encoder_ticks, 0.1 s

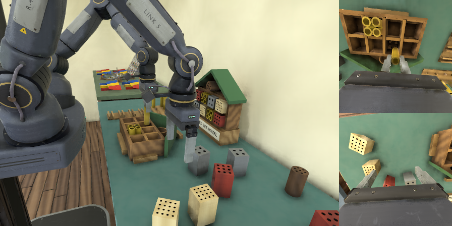R joints 5 25 -16 105 -17 46 -8, 423 -346 937, 0 0 -100, -1 100 0, 110. L joints -16 46 15 100 -37 52 56, 433 17 919, 0 0 -100, -1 100 0, 23. Torso joints 541. Base. Camera 223 -758 1201, 36 87 -35, 93 -36 4
2103,2329,1866,3243,1855,2570,1953,110,1863,2573,2215,3184,1626,2635,2680,23,541,0,0,2048

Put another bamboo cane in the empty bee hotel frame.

2103,2329,1866,3243,1855,2570,1953,110,1863,2579,2212,3185,1623,2628,2683,13,541,0,0,2048
